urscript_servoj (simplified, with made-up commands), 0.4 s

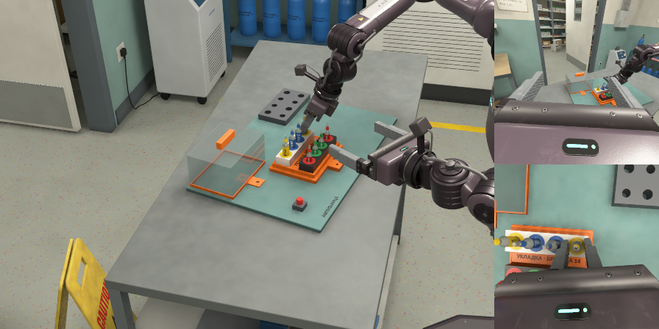R joints 102 55 -115 105 -60 -21 -31, 557 -279 77, 43 -10 -90, -21 -98 1, 25. L joints -8 37 50 143 -67 12 -103, 425 220 375, 73 -68 -7, -69 -73 -3, 110. Torso joints 741. Base. Camera 454 1279 1087, 14 -80 -59, -99 -13 -5
right: servoj([1.7769, 0.9592, -2.0140, 1.8384, -1.0543, -0.3632, -0.5357])
right: rq_move(197)
left: servoj([-0.1370, 0.6427, 0.8667, 2.4995, -1.1620, 0.2062, -1.8028])
left: rq_move(0)
set_torso([0.741])
set_base([0.000, 0.000, 0.0000])

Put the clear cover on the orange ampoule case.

right: servoj([1.9113, 0.9661, -1.9873, 1.8677, -1.1669, -0.2621, -0.5242])
left: servoj([-0.1328, 0.6474, 0.8676, 2.4997, -1.1623, 0.2065, -1.7959])
set_torso([0.739])
set_base([0.000, 0.000, 0.0001])
